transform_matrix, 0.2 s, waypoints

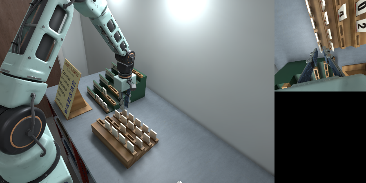R 467 178 937, -1 0 -100, -99 -11 0, 22. Base. Camera 84 -370 1511, 52 62 -58, 78 -62 5
matrix: 0.110 -0.994 -0.005 0.467 -0.994 -0.110 0.004 0.178 -0.004 0.005 -1.000 0.937; gripper: 0.022
base: 0.000 0.000 0.000

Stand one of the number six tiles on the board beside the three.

matrix: 0.109 -0.994 -0.004 0.467 -0.994 -0.109 0.004 0.178 -0.005 0.003 -1.000 0.912
